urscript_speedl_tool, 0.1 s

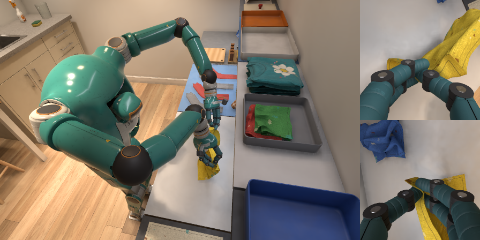R 83 700 443, 29 93 -24, -92 33 20, 0, tips 0 -4 146, 12 3 146, -12 3 148. L 111 720 652, 6 79 -61, -67 -42 -61, 0, tips 0 1 145, 12 3 145, -12 -7 148. Base. Camera 877, -5 71 70, 100 7 0

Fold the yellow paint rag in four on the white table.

speedl(in_tool([-0.008, -0.048, 0.088, 0.13, 0.02, 0.09]), a=5) # right
rq_move(255) # right
set_thumb([0.000, 0.000, 0.000]) # right
set_index([0.000, 0.000, 0.000]) # right
set_middle([0.000, 0.000, 0.000]) # right
speedl(in_tool([0.031, -0.062, 0.046, 0.00, 0.00, 0.00]), a=5) # left
rq_move(255) # left
set_thumb([0.000, 0.000, 0.000]) # left
set_index([0.000, 0.000, 0.000]) # left
set_middle([0.000, 0.000, 0.000]) # left
set_base([0.000, 0.000, 0.00])
